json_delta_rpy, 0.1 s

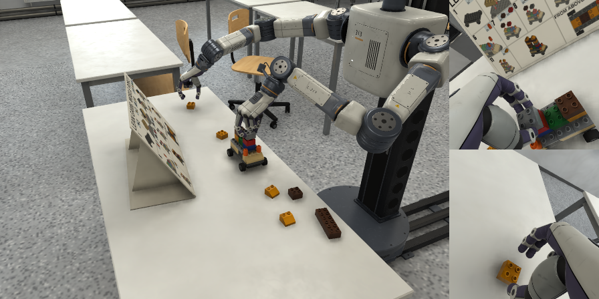R 642 -450 817, 0 0 -100, 85 -53 0, 48, tips 15 15 124, 24 78 125, 6 78 125, -10 40 66, -22 39 60. L 604 43 882, 1 -3 -100, -100 -3 -1, 26, tips 15 -25 124, 24 -66 126, 6 -66 125, -10 -43 56, -22 -41 51. Base. Camera 1066 959 1455, -32 -78 -53, -92 39 -2

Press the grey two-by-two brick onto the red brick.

{"left": {"position": {"x": 0.1, "y": -0.1, "z": -0.7}, "grip": 0.11}}
